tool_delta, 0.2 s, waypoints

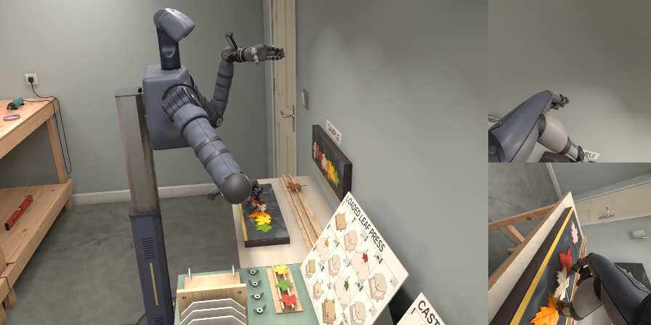R 20 808 1567, 61 79 -5, 8 -1 100, 36, tips 16 11 124, 15 82 125, 6 43 71, -9 41 64, -21 39 58. L 93 279 1895, 44 21 -88, -88 32 -36, 96, tips 15 12 123, 21 -106 124, 4 -106 125, -13 -107 122, -28 -104 102. Camera 857, -2 37 93, 100 5 0

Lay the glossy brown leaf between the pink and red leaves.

R500500500500500500502t499499500i500501500m500500503r500500501l500500501
